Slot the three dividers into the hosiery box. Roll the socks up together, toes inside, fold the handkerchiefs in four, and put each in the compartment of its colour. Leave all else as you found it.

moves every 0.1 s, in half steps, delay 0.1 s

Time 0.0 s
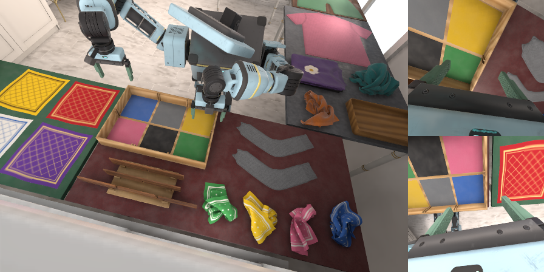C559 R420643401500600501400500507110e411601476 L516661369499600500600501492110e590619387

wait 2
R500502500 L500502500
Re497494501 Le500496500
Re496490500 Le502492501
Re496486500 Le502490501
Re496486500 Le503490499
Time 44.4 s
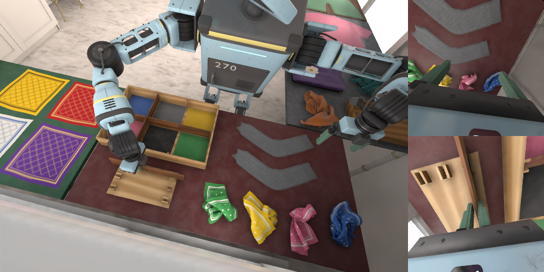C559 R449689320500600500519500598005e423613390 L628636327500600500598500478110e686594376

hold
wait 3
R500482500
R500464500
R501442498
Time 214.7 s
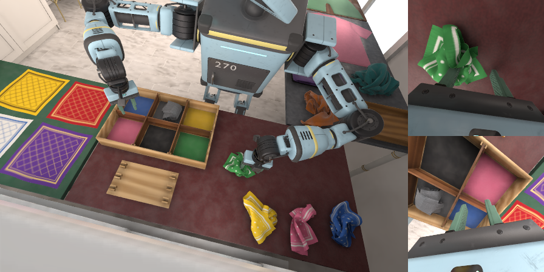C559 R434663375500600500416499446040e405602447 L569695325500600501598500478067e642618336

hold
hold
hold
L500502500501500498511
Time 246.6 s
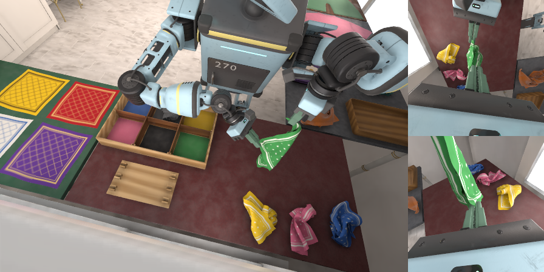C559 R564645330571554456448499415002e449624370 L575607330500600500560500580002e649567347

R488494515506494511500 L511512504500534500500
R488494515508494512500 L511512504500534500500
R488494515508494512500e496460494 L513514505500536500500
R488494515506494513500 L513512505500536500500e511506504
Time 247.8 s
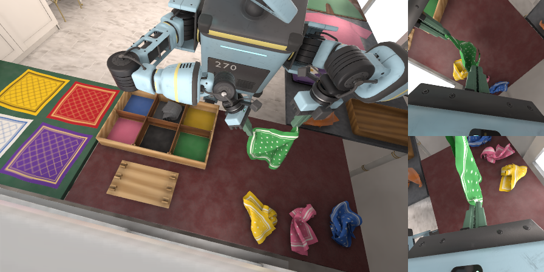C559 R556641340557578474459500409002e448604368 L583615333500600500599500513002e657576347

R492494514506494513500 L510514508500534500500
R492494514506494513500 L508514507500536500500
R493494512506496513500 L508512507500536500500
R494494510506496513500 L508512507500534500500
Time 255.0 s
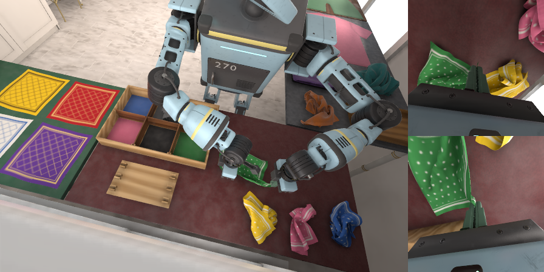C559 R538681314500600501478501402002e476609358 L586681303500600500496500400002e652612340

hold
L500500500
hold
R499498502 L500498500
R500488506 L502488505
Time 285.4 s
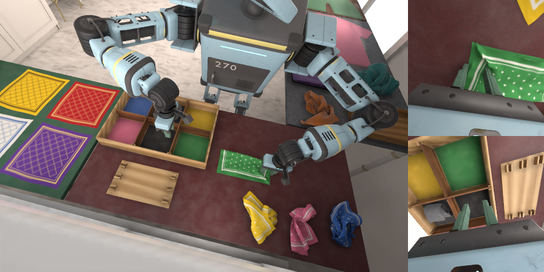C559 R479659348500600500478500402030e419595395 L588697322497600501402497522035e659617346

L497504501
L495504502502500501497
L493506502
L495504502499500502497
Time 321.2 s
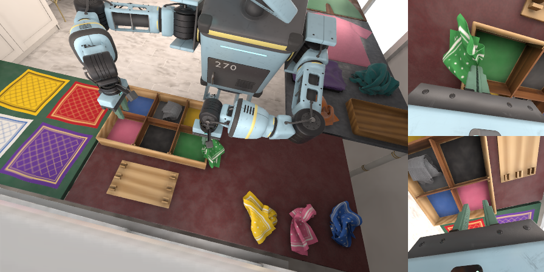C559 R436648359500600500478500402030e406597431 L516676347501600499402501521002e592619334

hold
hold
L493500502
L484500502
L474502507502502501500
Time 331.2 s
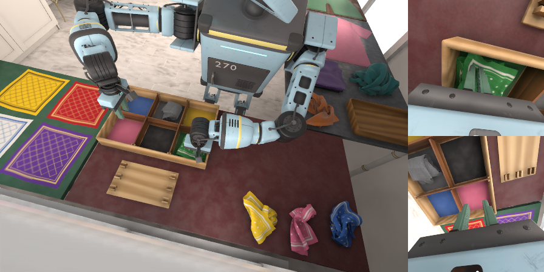C559 R436648359500600500478500402030e406596431 L508693340501600501402500522006e584629339

L499448504497498501507
L498444510
L499446519500500500517
L500450528
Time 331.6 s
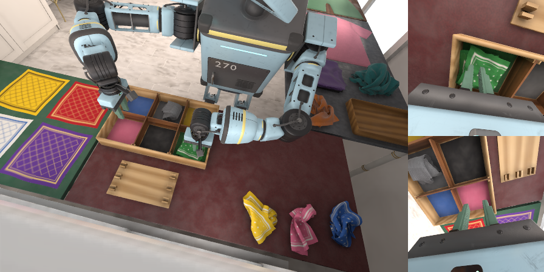C559 R436648359500600500478500402030e406596431 L508682342500600499402500521020e585624337

L499452536502500501511
L500456539
L501456537500500500505
L501464530
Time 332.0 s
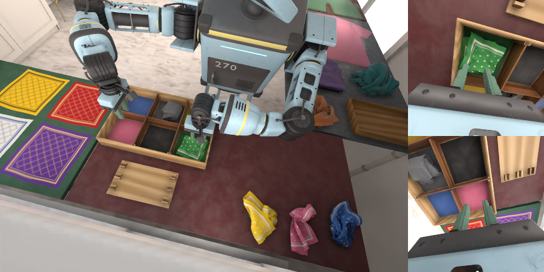C559 R436648359500600500478500402030e406596431 L508670350500600500402500522040e584619336

L500474523e492482499
L498488512
hold
hold
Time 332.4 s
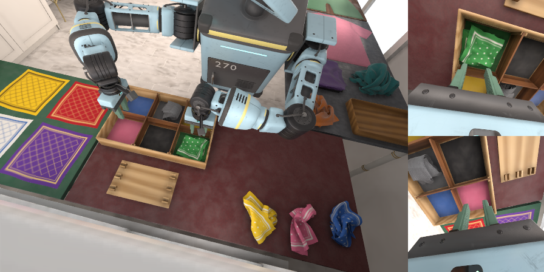C559 R436648359500600500478500402030e406596431 L508667353500600499402500522040e583616336

hold
L507498494500492500500
L513496488500482500500
L521494480500474500500
L525492475501466498500
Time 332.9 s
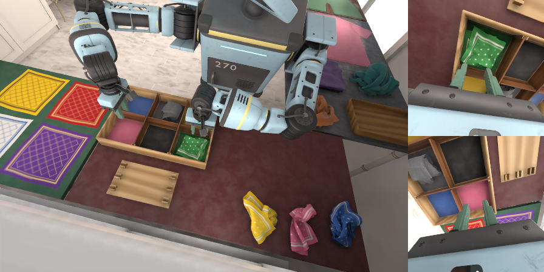C559 R436648359500600500478500402030e406596431 L510667352500600499401500515040e585616335

L528492472501462498500
L528492472500464500503
L525492473500464500500
L525492473500462500500
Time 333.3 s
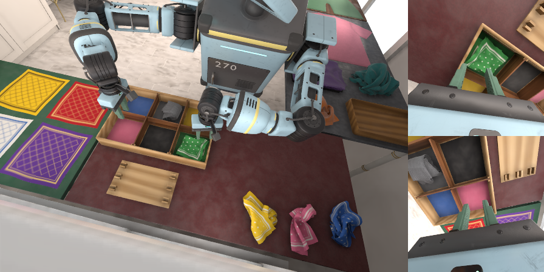C559 R436648359500600500478500402030e406596431 L515665346500600500401500489043e591617333

L527492474500462500500
L528492472500462500500
L528492472502464501500
L527492474502464501500e528492494
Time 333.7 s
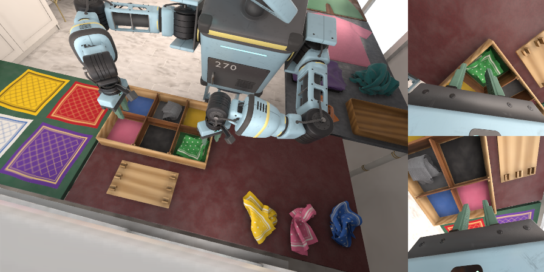C559 R436648359500600500478500402030e406596431 L521663340500600500408500461043e597617332

L525492473501462498500
L526492471501464498500
L528494472500464500500
L527496474500462500500
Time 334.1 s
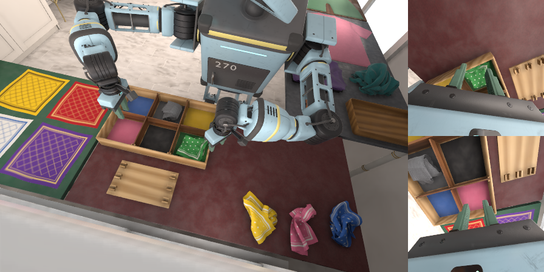C559 R436648359500600500478500402030e406597431 L527661335500600501423501437043e603616331

L527498474500464500500
L528498472500464500500
L529500475500464500500
L530500473501462498500
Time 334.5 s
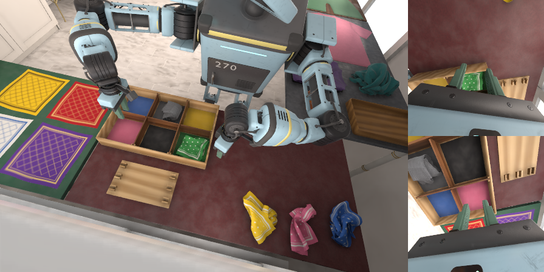C559 R436648359500600500478500402030e406597431 L533660329500600500443500418043e609616330

L530502473501462498500
L528502472500464500500
L530504473500464500500
L530504473500462500500
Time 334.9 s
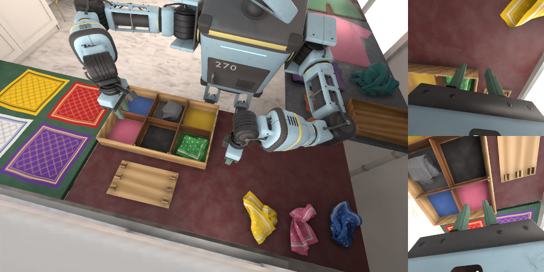C559 R436648359500600500478500402030e406597431 L540661322500600501472501404043e617617331

L530504473498462499500e525496501
L528504472498464499500
L530504473500464500500
L530506473500462500500
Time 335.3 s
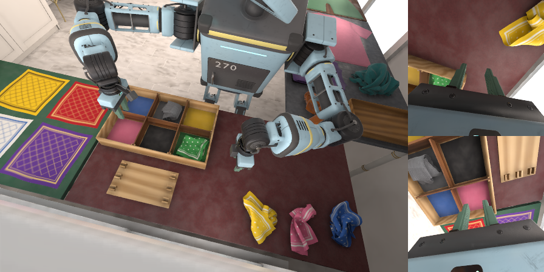C559 R436648359500600500478500402030e406597431 L546661317500600500497500400043e621617331

L530506473500462500500
L526506476500464500500
L525508475501464498500
L525510475501464498500
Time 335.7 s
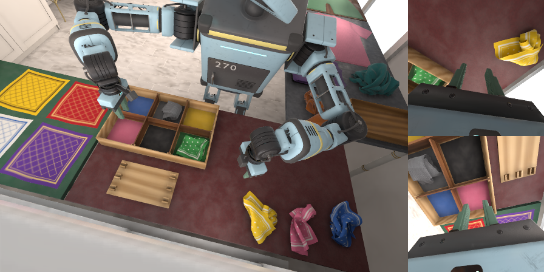C559 R436648359500600500478500402030e406597431 L552663311500600500525500403043e626618332

L524510477500462500500
L521510480500462500500
L518510481500464500500e512500502
L515510482500464500500e510498502
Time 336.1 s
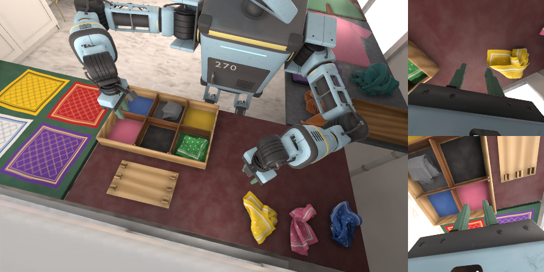C559 R436648359500600500478500402030e406597431 L557665306500600501552500414043e628619333

L515510482498462499500
L515512484498462499500
L515514484500464500500
L515514484500464500500
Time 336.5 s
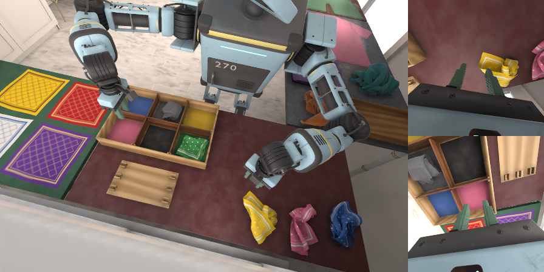C559 R436648359500600500478500402030e406597431 L560667302500600500574500432043e630620333

L512514485500464500500
L512514485500464500500
L512516485500462500500
L512514485500462500500
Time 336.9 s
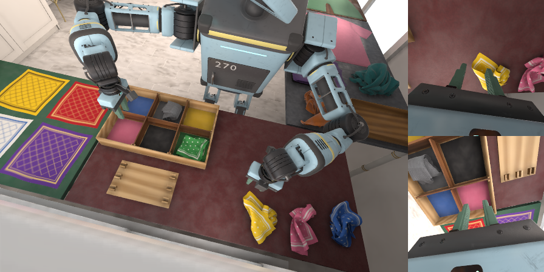C559 R436648359500600500478500402030e406597431 L563670299500600501589500455043e631622334

L512514485500464500500
L512514485500464500500
L509512488500470500500
L505508491498480499500
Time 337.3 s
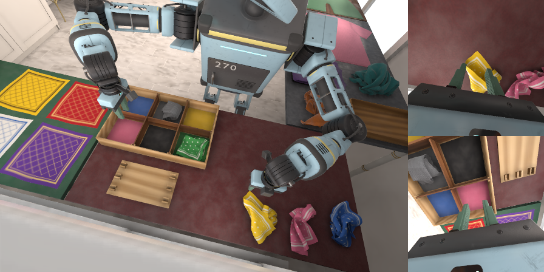C559 R436648359500600500478500402030e406597431 L566673296500600501598500482043e632624335

L503504497498490499500
hold
hold
hold
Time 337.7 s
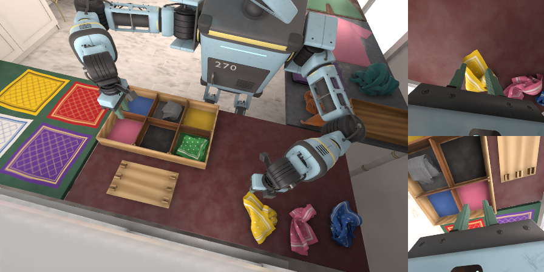C559 R436648359500600500478500402030e406597431 L567674295500600500600500492043e632625335

L498510499e500496500
L498522499500498500500
L497534501500496500500
L499544504500494500500
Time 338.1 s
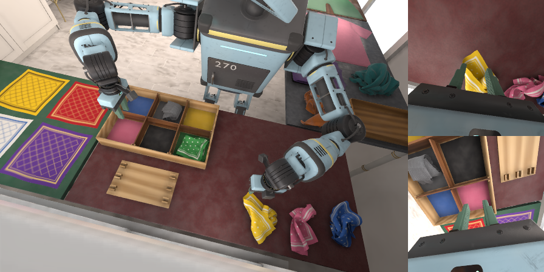C559 R436648359500600500478500402030e406596431 L566678294500600500600500493043e632625335

L499548504500494500500
L497546501499494502500
L497548501
L499546502500498500500
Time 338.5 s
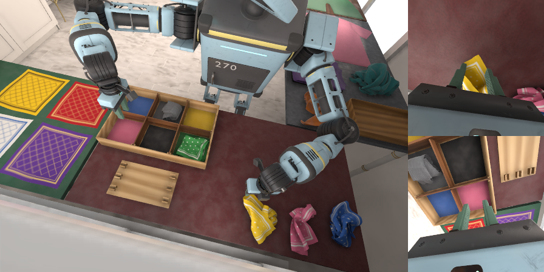C559 R436648359500600500478500402030e406596431 L566689295500600500600500498043e630631337

L499538502
L500526500
L500514500
hold
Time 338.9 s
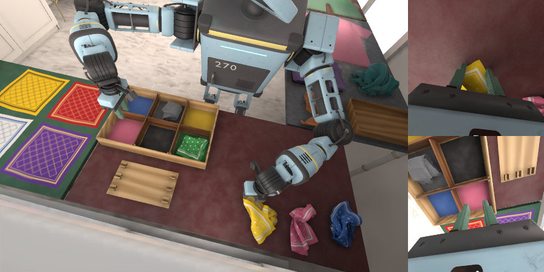C559 R436648359500600500478500402030e406596431 L566695295500600500600500498043e630634338

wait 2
L500500500
L500504500
L500506500
L500506500
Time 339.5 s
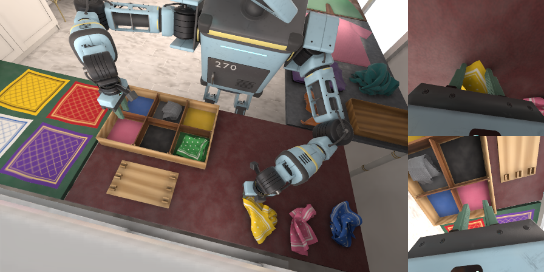C559 R436648359500600500478500402030e406596431 L566696295500600500600500498043e629634338

L500506500
L500508500500500500497
L500510500500500500496
hold
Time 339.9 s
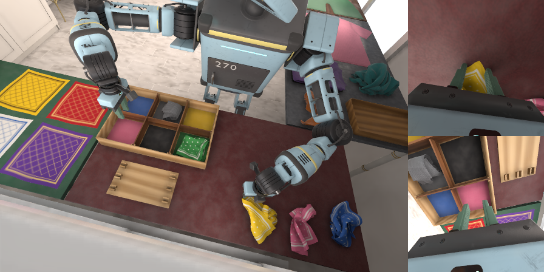C559 R436648359500600500478500402030e406596431 L565697295500600500600500498039e629634338

L502508501500500500496
hold
hold
hold
L502508501503500499493
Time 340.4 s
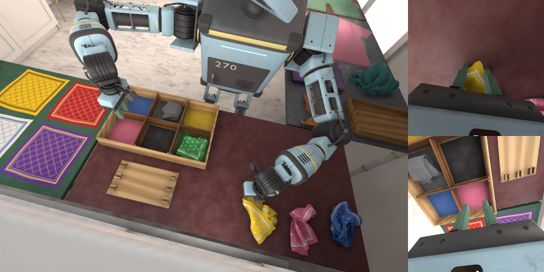C559 R436648359500600500478500402030e406596431 L565697295500600499600500498036e629634338

hold
hold
L501506503
L501506503500500500494
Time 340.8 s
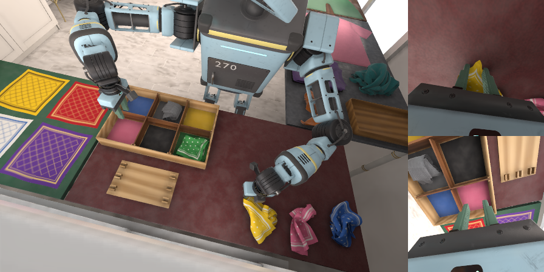C559 R436648359500600500478500402030e406596431 L565697295500600500600500498029e629634338

hold
L502508501
hold
L502508501500500500494
hold
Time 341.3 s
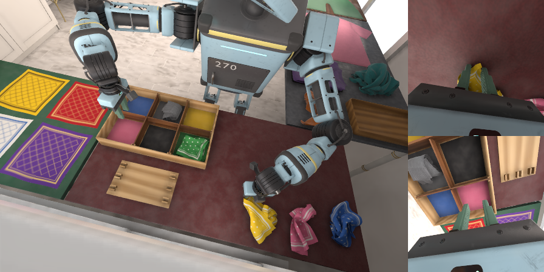C559 R436648359500600500478500402030e406596431 L565697295500600500600500498018e629634338

hold
L502506501503498499500
L502508501503498499493
hold
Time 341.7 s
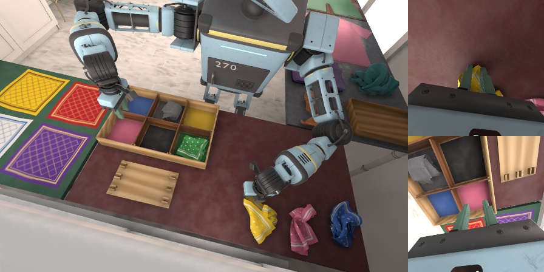C559 R436648359500600500478500402030e406596431 L565697295500600500600500499017e629634338

hold
hold
L502506501500500500497
L502508501500500500504
hold
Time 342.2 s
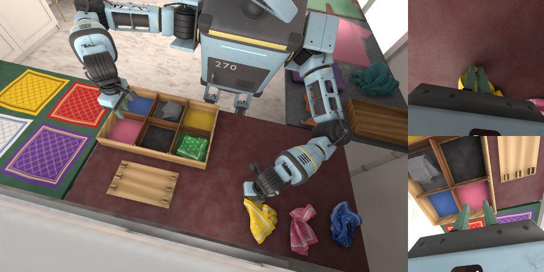C559 R436648359500600500478500402030e406596431 L565697295500600500600500499006e629634338

hold
L502508501501500498490
hold
hold
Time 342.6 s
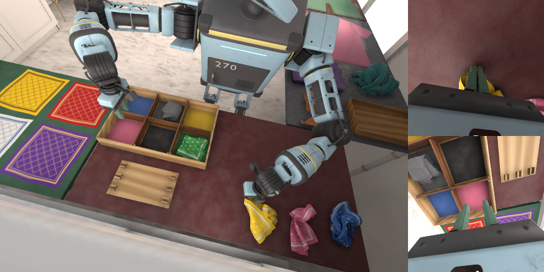C559 R436648359500600500478500402030e406596431 L565697295500600500600500499002e629634338

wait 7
R519498496498502495500 L502492505502500501500
R539498494496504488503 L503472508
R559496491494506483500 L503446510
R573496487492508477500 L503432514
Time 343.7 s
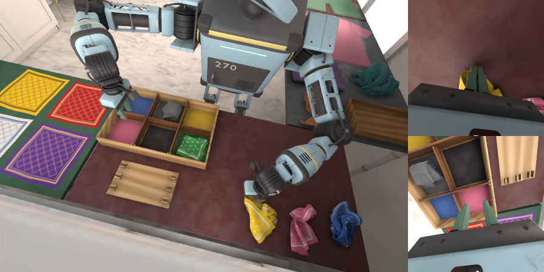C559 R440648359504600499477500403033e406597430 L566694296500600500600500499002e630634338

R580496486492508476500 L502428516
R582496487493506474503 L504428519
R582494487491506473500 L505428521e516468493
R582494487491508473500e502498490 L504428523e515466495
